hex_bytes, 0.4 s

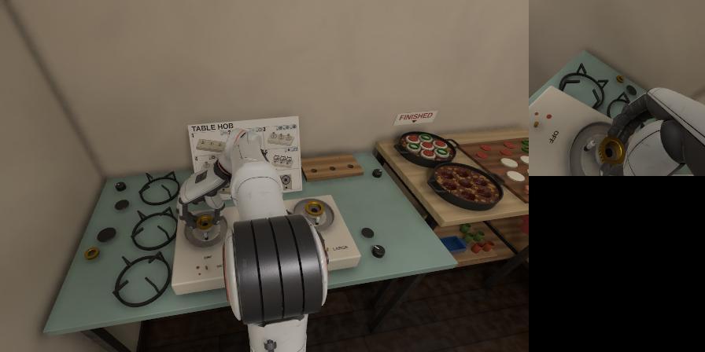R -186 638 505, 0 100 0, -100 0 -4, 43, tips 21 34 176, 34 98 178, 9 98 178, -14 61 79, -31 60 72. Base. Camera 762, 0 67 74, 100 0 0

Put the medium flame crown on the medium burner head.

8057FB803800800800ACA7F375382780F862810800849811800800800800800800800800800
